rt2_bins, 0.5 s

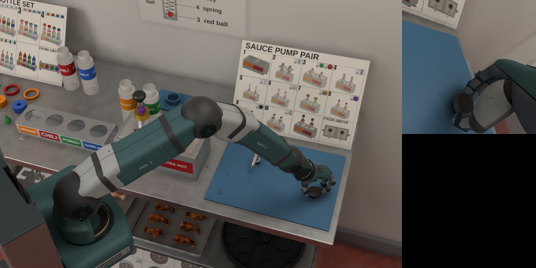R 716 -175 26, 0 0 -100, 96 -27 0, 35, tips 15 19 124, 21 70 125, 4 69 125. Base. Camera -166 -826 1350, 41 57 -71, 80 -61 -3

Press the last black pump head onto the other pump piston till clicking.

0 122 139 159 128 128 132 201 127 124 129 128 130 128 128 128 128 128 128 128
